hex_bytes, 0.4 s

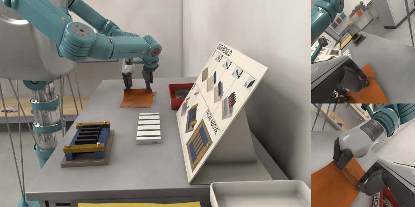R -41 335 1115, 1 100 0, -1 0 100, 0, tips 16 36 125, 17 50 125, 6 45 63. L -127 334 1116, 1 100 1, -1 -1 100, 0, tips 15 -38 124, 17 -52 126, 7 -45 63. Base. Camera 383, -1 34 94, 100 3 0

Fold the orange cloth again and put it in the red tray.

7AE8146377FA76D805FF78008008008008008008008008007AC81A6387FF7607FDFFF800800800800800800800800800800800800
